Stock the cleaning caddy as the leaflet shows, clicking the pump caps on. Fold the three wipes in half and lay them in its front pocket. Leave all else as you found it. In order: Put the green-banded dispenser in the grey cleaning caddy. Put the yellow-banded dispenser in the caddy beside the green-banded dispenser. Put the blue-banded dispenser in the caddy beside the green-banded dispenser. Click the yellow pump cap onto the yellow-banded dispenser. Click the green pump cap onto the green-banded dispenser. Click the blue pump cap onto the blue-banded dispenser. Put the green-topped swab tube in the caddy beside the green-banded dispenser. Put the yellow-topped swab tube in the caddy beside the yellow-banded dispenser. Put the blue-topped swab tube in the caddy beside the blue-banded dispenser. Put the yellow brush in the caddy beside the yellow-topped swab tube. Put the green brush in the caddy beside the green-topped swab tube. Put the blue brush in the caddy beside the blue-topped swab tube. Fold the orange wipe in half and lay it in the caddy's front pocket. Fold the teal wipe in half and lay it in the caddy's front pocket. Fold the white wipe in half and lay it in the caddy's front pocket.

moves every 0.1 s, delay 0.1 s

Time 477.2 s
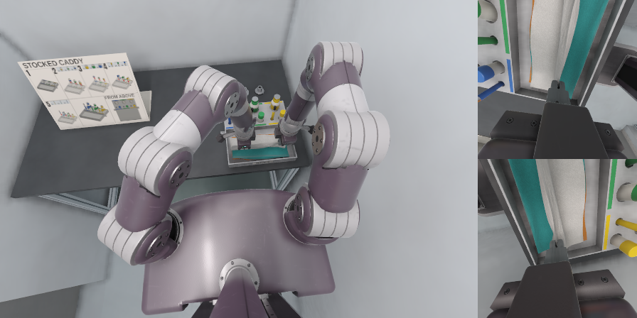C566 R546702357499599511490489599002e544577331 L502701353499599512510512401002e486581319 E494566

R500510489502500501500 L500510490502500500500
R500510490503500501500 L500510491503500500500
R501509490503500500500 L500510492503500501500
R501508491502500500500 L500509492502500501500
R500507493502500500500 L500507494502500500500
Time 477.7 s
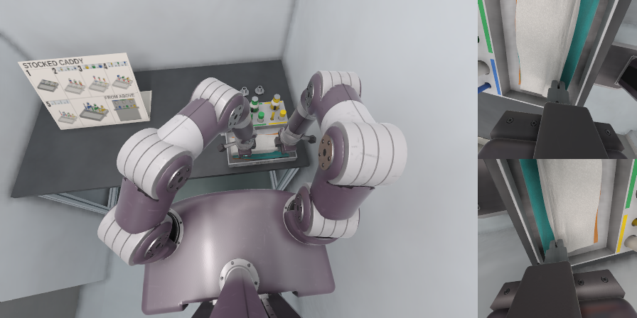C566 R546708352499599516490484598002e545584321 L503707348498599516510516402002e488586316 E494566

R499505495 L499504495
R499502497 L499502497
L499500499
hold
hold
hold
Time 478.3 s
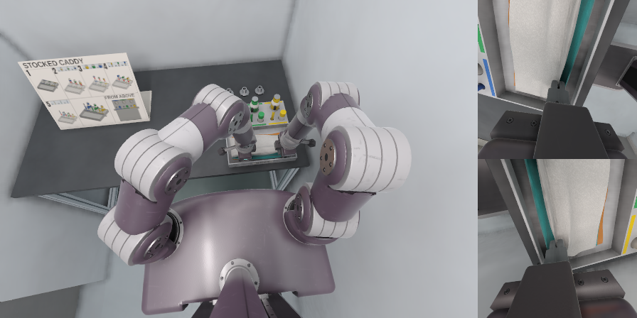C566 R546710351498599517489483598002e545587317 L503709347498598517510517402002e488588314 E494566

R500499496 L499499497
R500500494500500500515 L500500496500500500515
R500501495 L500501497
R500501496 L499501498501500500505
R499501498 L499501498
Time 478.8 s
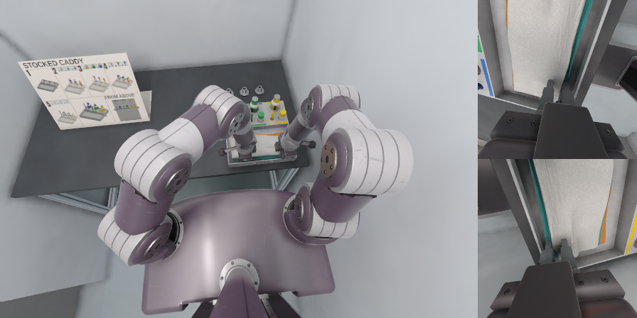C566 R546710349498599517490483598017e545588316 L503710346498598517510518402017e488588314 E494566

R499500499 L499501499500500500500
hold
L499499499
R499496499 L500495498
R499492498 L500492498
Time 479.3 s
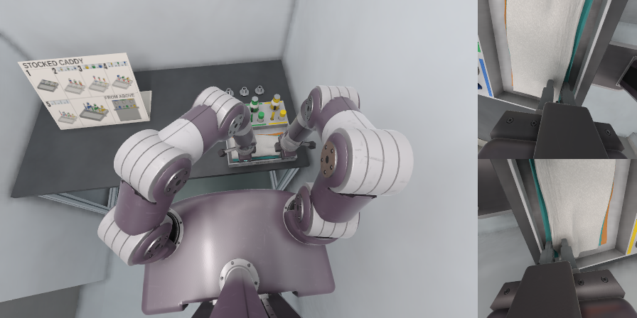C566 R546711349498599517490483598017e545588315 L503710346498598518510518402017e488589313 E494566

R499487498 L499488498
R500484498500500500504 L498485498500500500503
R499481499499500500500 L498481499499500500500
R498478500497500499511 L498478499497500500511
R498477501494500499500 L498478500494500499500
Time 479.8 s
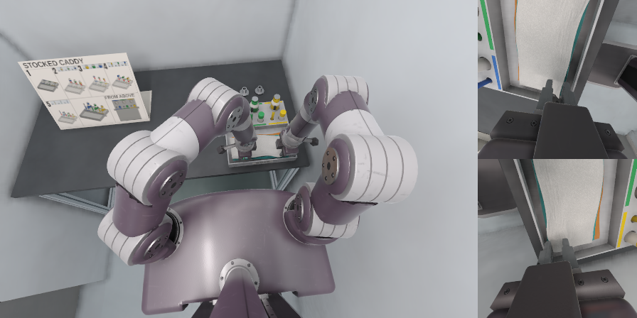C566 R546702349498599516490484598029e545581315 L503702346498599517510517402029e487582313 E494566

R497478502492500499505 L497480502492500499505
R497481502492500499500 L497482501491500499500
R497485501492500499503 L497484500492500499500
R498487500494501499500 L498487499494500500500
R499489499496501499500 L498490499496500500500
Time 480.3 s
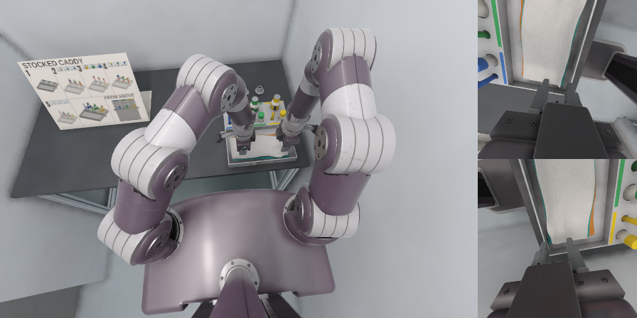C566 R545692350500600503490497599036e544568328 L502692346500600503510503401033e485573316 E494566

R499494499498500500500 L499494500
L499497500499500500503
hold
hold
hold
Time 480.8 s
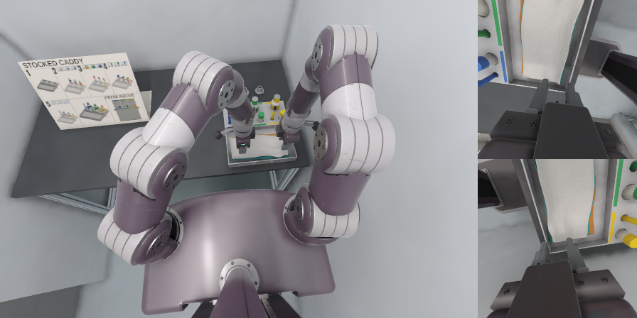C566 R545690350500600501490499599036e544566328 L501690346500600500510500401036e484572316 E494566

hold
R498497497 L497498497
R497495495500500500503 L493496495500500500503
R497493493 L490493492
R496491491500500500504 L487492489500500500503
R495489488 L483489487
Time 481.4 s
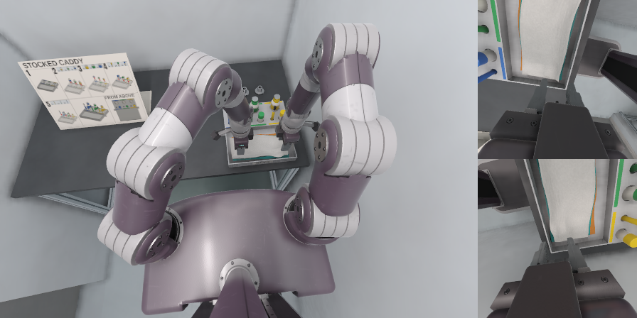C566 R544689349500600501490499599039e543564326 L499689345500600500510500401039e482569315 E494566

R495488486500500500503 L480488486500500500504
R495487486 L479487484
R494486485499500500504 L479486484500500500503
R494486484 L478486484
R494486484500500500503 L477486483500500500504
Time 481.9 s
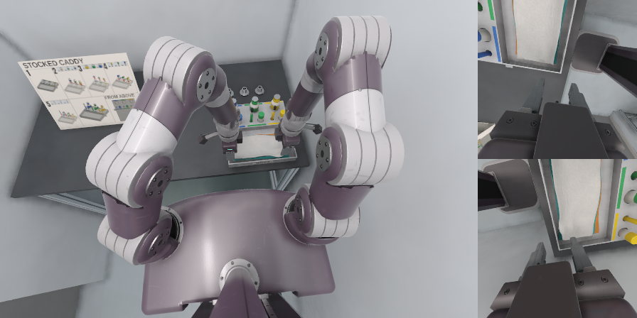C566 R542683343500600501490499600050e542558320 L490683338500600500510500401050e476561311 E494566

R494486485 L478486483
R494486485500500500504 L478486484499500501503
R495486485 L479487484499500501500
R495487486 L480488485
R495489488 L483489487
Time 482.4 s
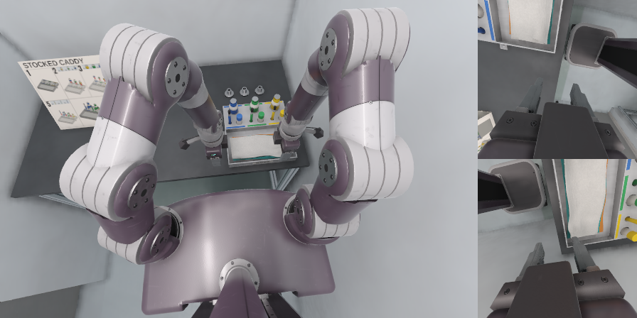C566 R539674334500600501490499600057e540550312 L477675329500600500510500400057e467552305 E494566

R496491490499500500503 L486491490500500500503
R498493493 L490493492
R498495495e500498496 L493495494e497494500
L496497496
R500499498
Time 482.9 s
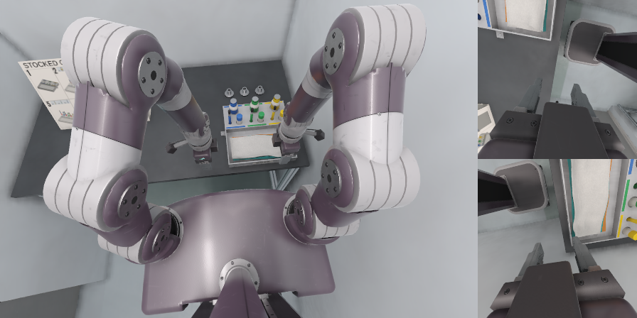C566 R537670330500600500490500600060e539547307 L470671324501600500510500400060e463547301 E494566

hold
hold
hold
hold
hold
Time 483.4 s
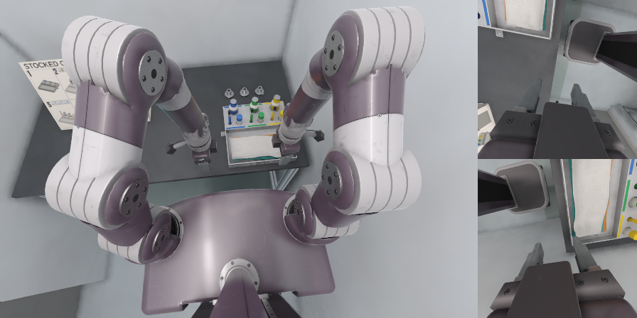C566 R537671330500600500490500600060e539547307 L470671324500600500510500400060e463548302 E494566

L500500499
hold
hold
L500499499
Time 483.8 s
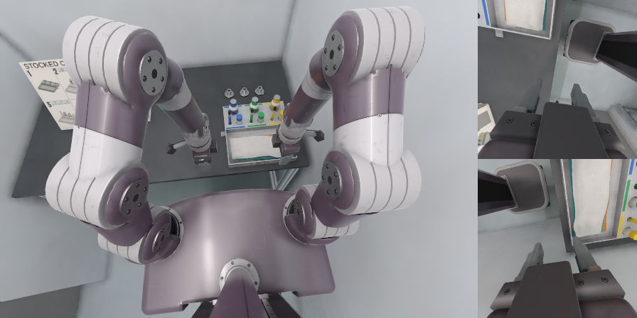C566 R537671330500600500490500600060e539547307 L470671324500600500510500400060e463548302 E494566

hold
hold
hold
hold
hold
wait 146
done
